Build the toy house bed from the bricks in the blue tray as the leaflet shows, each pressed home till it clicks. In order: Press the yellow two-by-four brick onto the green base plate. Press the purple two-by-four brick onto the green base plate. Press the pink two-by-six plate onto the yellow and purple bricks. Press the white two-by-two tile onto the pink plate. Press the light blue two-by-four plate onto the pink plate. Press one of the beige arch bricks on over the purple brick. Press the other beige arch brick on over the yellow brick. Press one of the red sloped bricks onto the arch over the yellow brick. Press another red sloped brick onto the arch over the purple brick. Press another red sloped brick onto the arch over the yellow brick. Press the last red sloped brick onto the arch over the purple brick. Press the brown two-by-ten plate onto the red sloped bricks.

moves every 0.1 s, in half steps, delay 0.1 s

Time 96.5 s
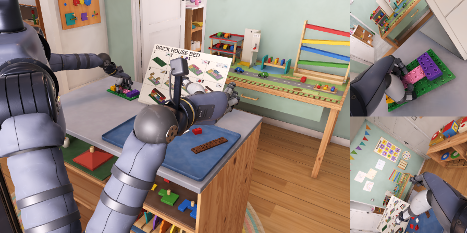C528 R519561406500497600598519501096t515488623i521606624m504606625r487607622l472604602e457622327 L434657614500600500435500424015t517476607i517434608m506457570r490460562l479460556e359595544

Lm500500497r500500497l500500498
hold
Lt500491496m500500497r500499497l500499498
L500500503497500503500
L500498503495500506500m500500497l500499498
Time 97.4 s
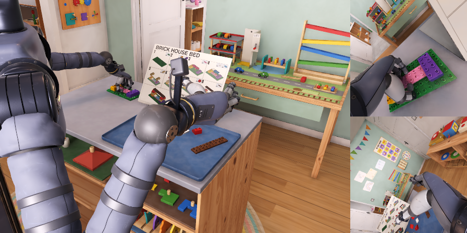C528 R519561406500497600598519501096t515488623i521606624m504606625r487607622l472604602e457622327 L434657615497600497435496424016t517475607i518433608m506456563r490459556l478459551e361595545

L500504500
L500506500
L500506500
hold
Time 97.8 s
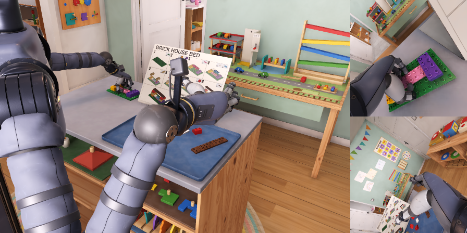C528 R519561406500497600598519501096t515488623i521606624m504606625r487607622l472604602e457622327 L434657615497600497435496424016t517475607i518433608m506455563r490457556l478458551e361595545

hold
L500504500t500496498i501505498
L500502500t500499500i500501500
L500500500t500502500i500499500
L500498500t500503500i500497500
L500492500t499505501i499496500
L500486500t499504500i499496500
Lt499501500i499496500m500501504r500502504l500501503
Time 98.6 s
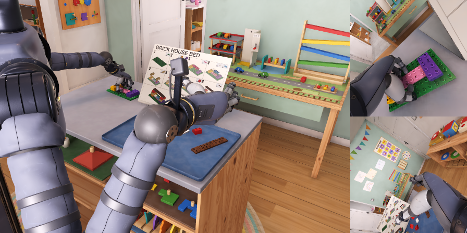C528 R519561406500497600598519501096t515488623i521606624m504606625r487607622l472604602e457622327 L434657615497600497436496424020t517478607i518431608m506455563r490457556l478458551e361595545

Lt500500499m500501506
Lt500499499m500500506r500502507l501502506
L500500500m500500506l501501503
L500498500t501495500i501505500m500500506r500501506l501501505
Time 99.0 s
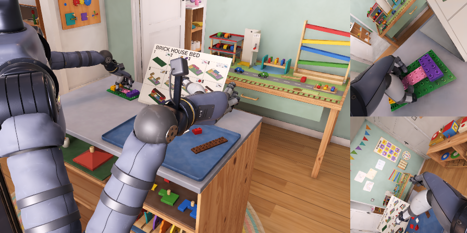C528 R519561406500497600598519501096t515488623i521606624m504606625r487607622l472604602e457622327 L434655615497600497436496424023t516480607i517427608m506456569r490459561l478460555e361594546

L500492500t501488500i501512500m500501505
L503486497t501490500i501509500
L509488489t500499499i500501499m500500499r500499500
L516492484t500504500i501503500m500499500
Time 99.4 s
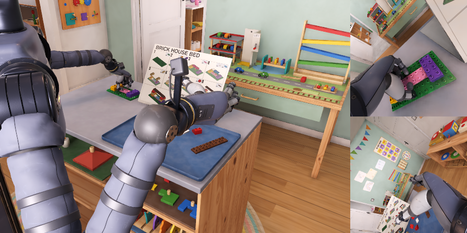C528 R519561406500497600598519501096t515488623i521606624m504606625r487607622l472604602e457622327 L435654615497600497435496424009t517471607i518436608m506457574r490460566l479461559e360593546

L521496481t500497500i500503500m500500501
L523500482t500502499i500503499m500500501
L515506489t500499500i500502500r500501501
L504506495t500499500i500501500
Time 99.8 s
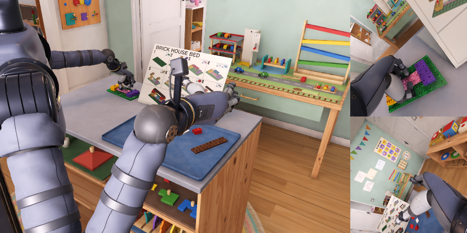C528 R519561406500497600598519501096t515488623i521606624m504606625r487607622l472604602e457622327 L439653611497600497435496424008t517470607i518438608m506456575r490459565l479461559e361594546

L500506500t500497499i500503499m500500499r500500499
L500508500t500498500i500501500m499500500r499500500
L500510500t500499499i500502499m499500500r500500499
L500514500t501497499i501503499m500500498r500500498l500500499
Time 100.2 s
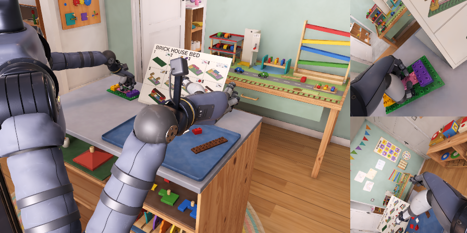C528 R519561406500497600598519501096t515488623i521606624m504606625r487607622l472604602e457622327 L439654610497600497436496424006t517469606i518440607m506456574r490460566l479461559e362595545

L500518500t500499500i500501500m501500500r500500501l500500501
L498524499t500498500i500501500m500500499r500500499l500500499
L497530497t500497500i500502500m500500497r500500497l500500497
L497538497r500500497l501500497
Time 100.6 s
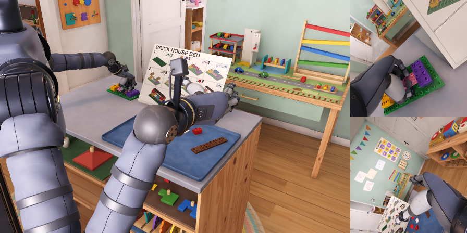C528 R519561406500497600598519501096t515488623i521606624m504606625r487607622l472604602e457622327 L440656611498600498436497424003t517467605i519442606m506457573r490460566l479461559e362596545

L497542497i500501501m500500497r500500497l501499497
L495548496m500500497r500500497l501499498
L493548496t500502503i499498503m500500497l500500498
L493544496r500499498l500500499
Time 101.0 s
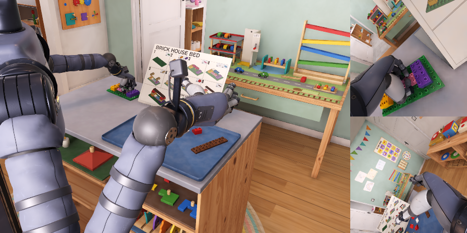C528 R519561405500497600598519501096t515488623i521606624m504606625r487607622l472604602e457622327 L440657611498600499436498424000t517463602i519443603m506456569r490460561l479460555e363598545

L493532496495500503500t500504504r500499500
L493520496m500500501l500500501
L494508495
L494496495t500503503
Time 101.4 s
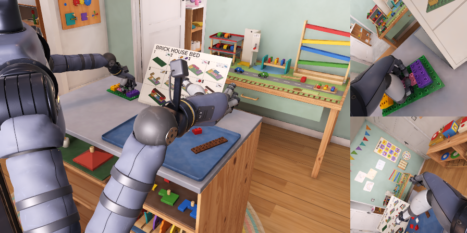C528 R519561406500497600598519501096t515488623i521606624m504606625r487607622l472604602e457623327 L440657611498600497436497424000t517463603i519443604m506457567r490459560l479460555e363597545

L494488498
L495484503
L482488516t500501501i499498501m500500503r500500503l500500502
L464496530
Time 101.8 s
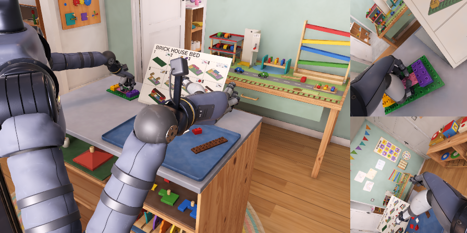C528 R519561406500497600598519501096t515488623i521606624m504606625r487607622l472604602e457622327 L439655611497600497436496424002t517466605i518441607m506456568r490459560l478460555e361595545

L455500538
L456504537i500499500m500500502r500500502l500500502
L474510522m500500502r500500502
L492514506m500500502
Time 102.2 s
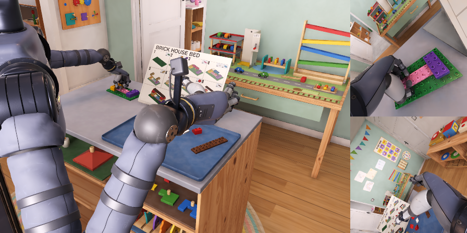C528 R519560406500497600598519501096t515488623i521606624m504606625r487607622l472604602e457622327 L430654618497600497436495424004t517467606i518439608m506457571r490459564l478460557e360593546

L500518500m500500502r500500502l501500501
L500524497m500500502r500501501
L500532497i499499502l501501501
L500540497t501501502
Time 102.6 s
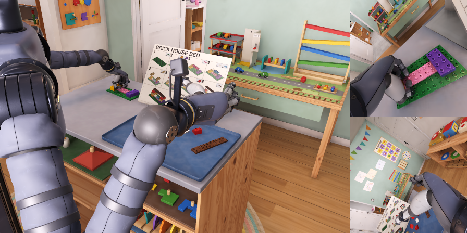C528 R519561406500497600598519501096t515488623i521606624m504606625r487607622l472604602e457622327 L429656619498600497436497424003t517466605i518440606m506457573r490459566l479460559e360594546

L498544496i499498503
L498548496
L498550496i499497504
L497546495
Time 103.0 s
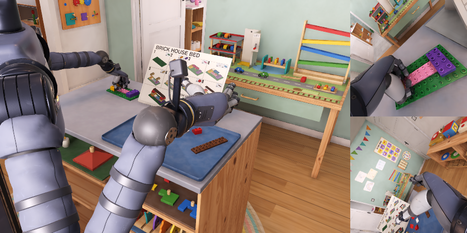C528 R519561405500497600598519501096t515488623i521606624m504606625r487607622l472604602e457622327 L430657619499600498436498424001t517465604i519441605m506457574r490460566l479461560e361595545

L497536495t501503504i499496505
L497522495t501503505
L497510495t501504505i499495506
L498500496t501505505i498495506e492486504
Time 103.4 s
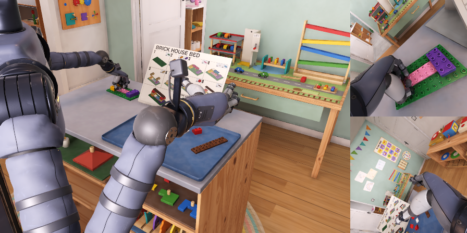C528 R519561406500497600598519501096t515488623i521606624m504606625r487607622l472604602e457623327 L430657619498600498436497424001t517465604i519441605m506457574r490460566l479461560e361595545

L498492496i498494506e492484504
L500488497
L501490498t499499499i499498501
L500494500t499498498i501503497
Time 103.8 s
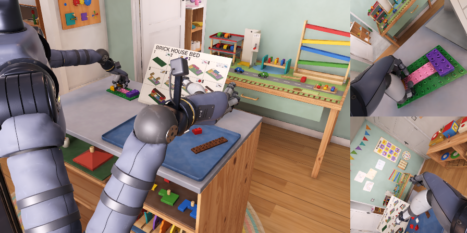C528 R519561406500497600598519501096t515488623i521606624m504606625r487607622l472604602e457622327 L430654619497600497436496424009t518470609i517435612m506457574r490460566l479461560e359592546

Lt499498498i501504496
hold
R500500500 Lt500499499
L514498486
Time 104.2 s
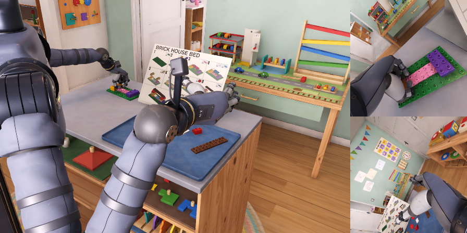C528 R519561406500497600598519501096t515488623i521606624m504606625r487607622l472604602e457622327 L429654619497600497436496424005t517468607i518439608m506457574r490460566l479461560e359591546

L534496469
L547500459
L549504457
L533510470
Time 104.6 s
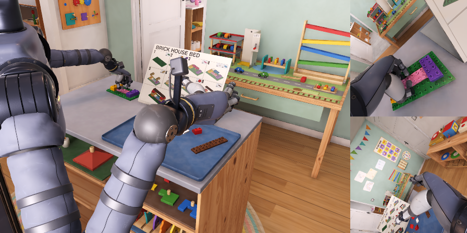C528 R519560406500497600598519501096t515488623i521606624m504606625r487607622l472604602e457622327 L436653613497600497436496424004t517467606i518439608m506457574r490460566l479461560e360593546

L513516487
L501518498
L499520502
L498528499
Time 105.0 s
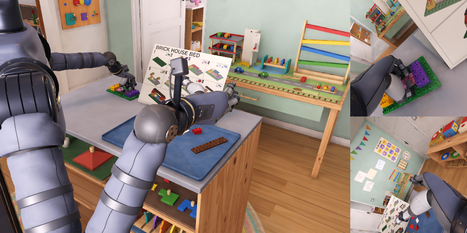C528 R519560406500497600598519501096t515488623i521606624m504606625r487607622l472604602e457622327 L440656609497600497436496424003t517467606i518440607m506457574r490460566l479461560e362595545

L497534497
L497542497
L497550497i499498503
L497550497
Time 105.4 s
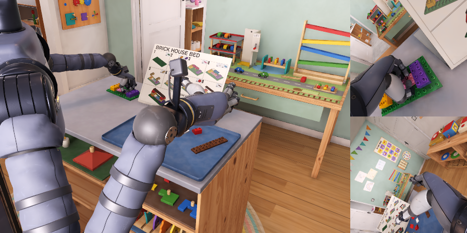C528 R519560405500497600598519501096t515488623i521606624m504606625r487607622l472604602e457622327 L440657610499600498436498423003t517467604i519441605m506457574r490460566l479461560e363597545

Li499496505
L495538496t501502503i499495506
R504500511 L497524495t501502504
L497510495t501503505i498494507
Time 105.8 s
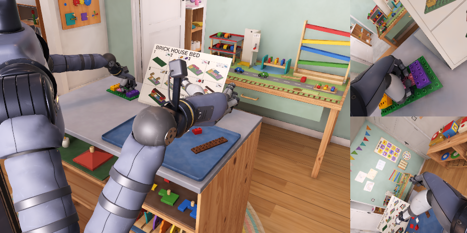C528 R519561405500497600598519501096t515488623i521606624m504606625r487607622l472604602e457622327 L440657610499600498436498423001t517465603i519442604m506457574r490460566l479461560e363597545

L497500495t501504505
L498492496i498493506
L498486499
R500500503 L499488502t499499499
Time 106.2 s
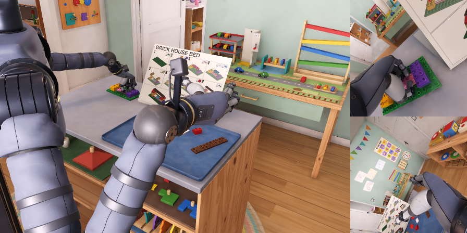C528 R519560406500497600598519501096t515488623i521606624m504606625r487607622l472604602e457622326 L440655609497600497436496424007t518468609i517436611m506457574r490460566l479461560e361595546

Lt499499498i500502499
Li501503498
Lt500499499i501503498
L500498500t500501499i500501497
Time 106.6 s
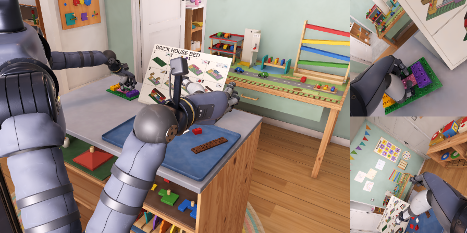C528 R519560406500497600598519501096t515488623i521606624m504606625r487607622l472604602e457622327 L440654609497600497436496424006t517468607i517436611m506457574r490460566l479461560e361594546

L500486497t499510500i499492498
L501466496t498514500i498485498
L506446474t498513501
L515432445500502500500t499508500
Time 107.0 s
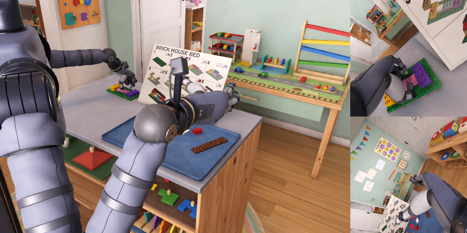C528 R519560406500497600598519501096t515488623i521606624m504606625r487607622l472604602e457622327 L440650609497600497436496424017t516476607i517430608m506457574r490460566l479461560e360592546

L522444414500504500500
L530470392500504500500t501501500
L534490382500504500500
L536496379501504498500
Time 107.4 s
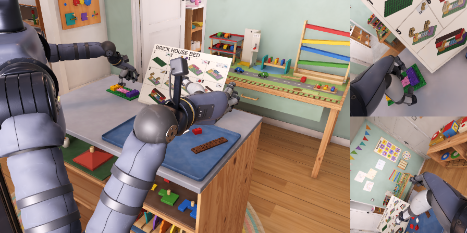C528 R519560406500497600598519501096t515488623i521606624m504606625r487607622l472604602e457622327 L445639592497600498434496425028t516483607i516423607m506457574r490460566l479461560e354587546

L542500381501504498500
L551504386498504499500
L564508392498506499500
L575510398
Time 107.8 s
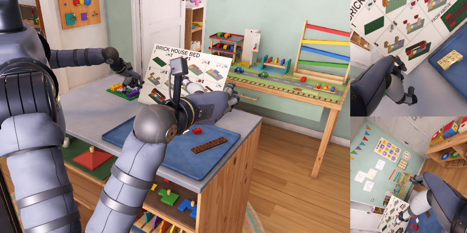C528 R519560406500497600598519501096t515488623i521606624m504606625r487607622l472604602e457622327 L454639566498600499432498427028t516483607i516423607m506457574r490460566l479461560e357594544

L582510405500504500500
L587512409500506500500
L590516414501506498500
L594518419501504498500
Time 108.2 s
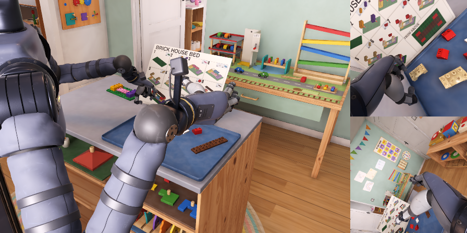C528 R519560406500497600598519501096t515488623i521606624m504606625r487607622l472604602e457622327 L472641544498600499429498429028t516483607i516423607m506457574r490460566l479461560e377609540

L598518423500504497500
L599518426500504497500
L597518430501504498500
L595518436501504498500
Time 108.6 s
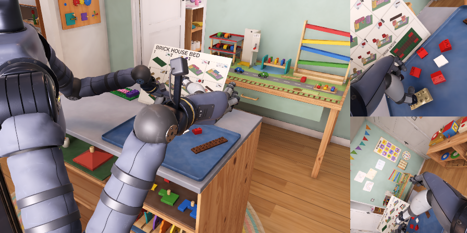C528 R519560406500497600598519501096t515488623i521606624m504606625r487607622l472604602e457622327 L493645527499600499427499431028t516483607i516423607m506457574r490460566l479461560e400619530

L576514449501504498500
L552510466e548498477
L527506483
L508502496
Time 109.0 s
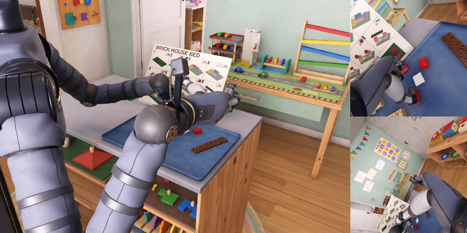C528 R519561406500497600598519501096t515488623i521606624m504606625r487607622l472604602e457622327 L510648516499600500425500433028t516483607i516423607m506457574r490460566l479461560e416621521

hold
hold
L500524500498502499500
L500546500
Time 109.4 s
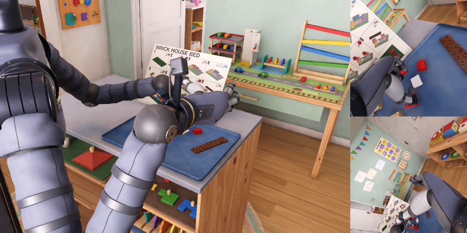C528 R519560406500497600598519501096t515488623i521606624m504606625r487607622l472604602e458622327 L511648515500600500426500433028t516483607i516423607m506457574r490460566l479461560e417621521

L499552502
L499546502
L500526500
L498508499
